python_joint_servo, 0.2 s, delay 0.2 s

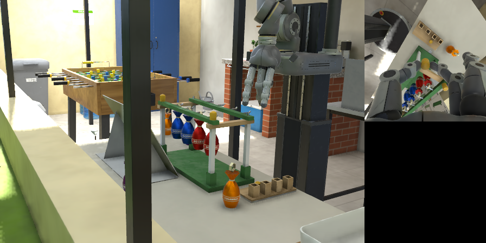R joints -12 23 34 129 -34 38 19, 366 282 324, 3 2 -100, 80 59 4, 18, tips 0 -22 175, 30 98 176, 0 20 177, -30 98 175. Torso joints 934. Base. Camera 1205 1333 551, -44 -87 -23, -89 45 1
arm.servo_j([-0.206, 0.393, 0.602, 2.250, -0.601, 0.655, 0.331])
arm.gripper.move(0.018)
arm.move_thumb(0.000, -0.022, 0.175)
arm.move_index(0.030, 0.098, 0.176)
arm.move_middle(0.000, 0.020, 0.177)
arm.move_ring(-0.030, 0.098, 0.175)
torso.move(0.934)
base.move(0.000, 0.000, 0.000)

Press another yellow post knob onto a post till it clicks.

arm.servo_j([-0.037, 0.388, 0.625, 2.323, -0.599, 0.593, 0.045])
arm.gripper.move(0.003)
arm.move_thumb(0.000, 0.002, 0.165)
arm.move_middle(0.000, -0.015, 0.159)
arm.move_ring(-0.030, 0.098, 0.176)
